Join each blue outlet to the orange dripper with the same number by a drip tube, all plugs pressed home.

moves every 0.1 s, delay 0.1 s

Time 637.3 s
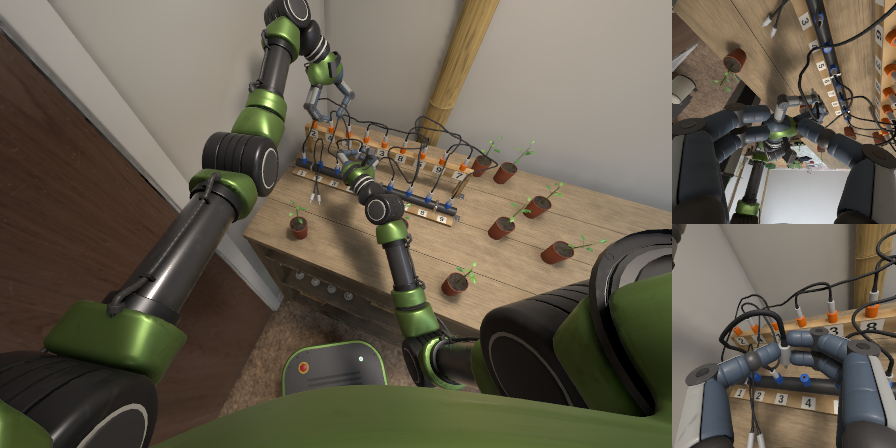C560 R517635394509521597596524486005t500489628i512510630m488512630e551655257 L498610397514591460586510551027t500523629i512478631m488479630e460581328

R498494522496516485500 L496481498
R498500523496517485500 L497481498
R499510520496517486500 L497483497
R500521515497515488500 L498486497
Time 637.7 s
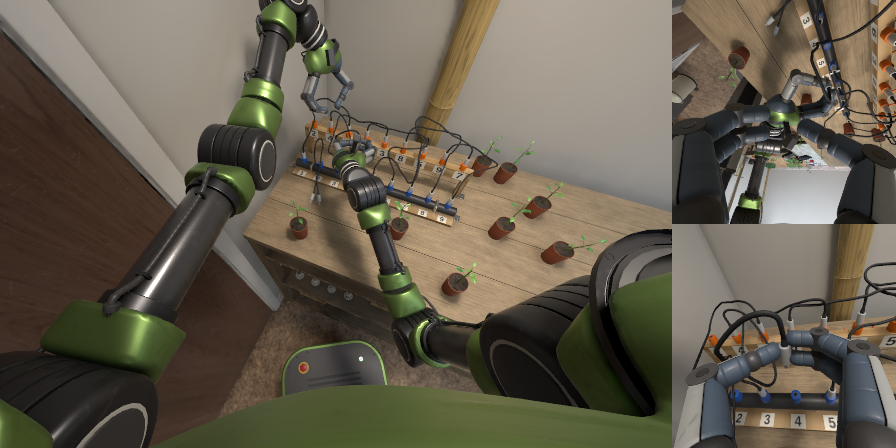C560 R517634402531522592594506467005t500489628i512510630m488512630e546653268 L497604397514591460586509551027t500523629i512478631m488479630e459578329

R500536508498510492500
R500547502
R500550499
R500546499
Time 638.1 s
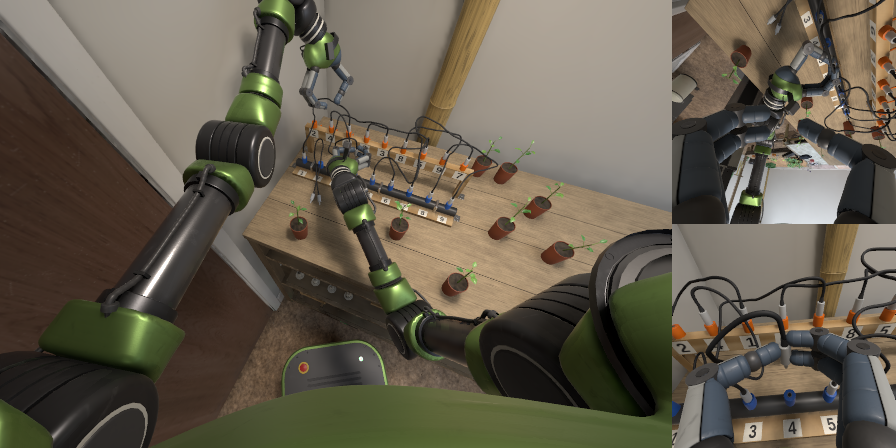C560 R517647405543521588590496457005t500489628i512510630m488512630e543652272 L497601397514591460586509551027t500523629i512478631m488479630e459576329

R500537499
R500528499 L499499498
R499516499
R499507499
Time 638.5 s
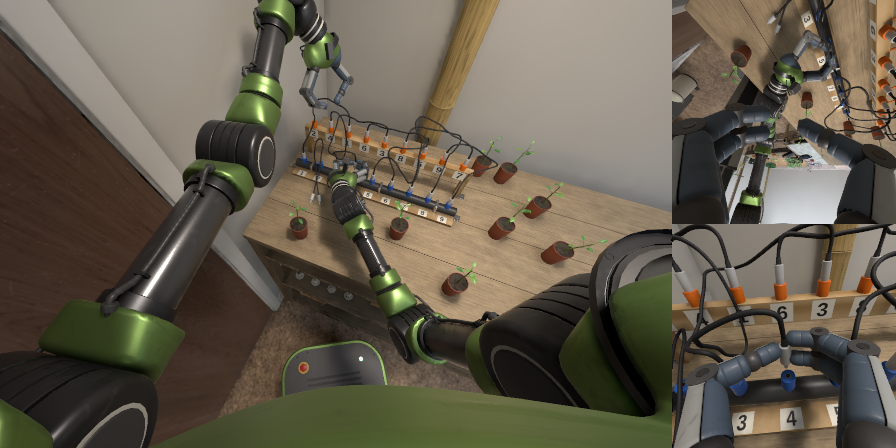C560 R517660405543521588590497457005t500489628i512510630m488512630e544653270 L496601397514591460586509551027t500523629i512478631m488479630e459576329

hold
hold
hold
R501501497503500500500
R500502495505500499500
